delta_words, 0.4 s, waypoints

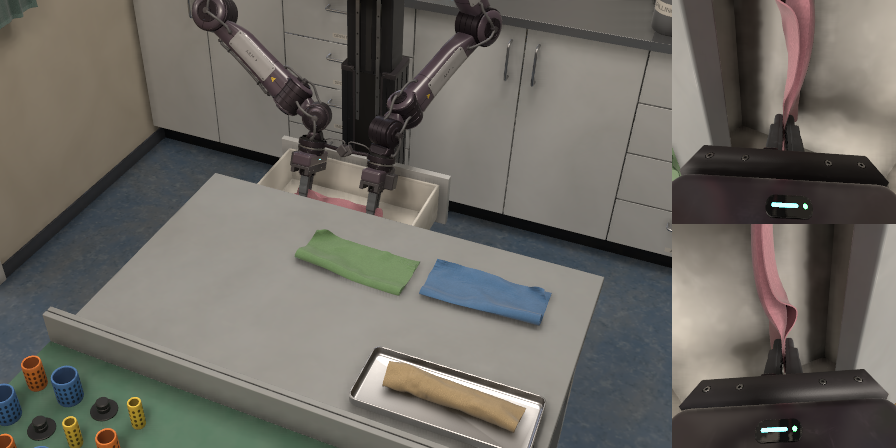R -97 1290 1734, -18 91 -38, -38 -42 -83, 4. L 67 1290 1661, -18 91 -38, 38 42 82, 4. Base. Camera 2069, -1 62 78, 100 1 0

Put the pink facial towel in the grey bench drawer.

R right 10 down 27 away 21 tipaway 0 close 3 L right 9 down 27 away 21 tipaway 1 close 4
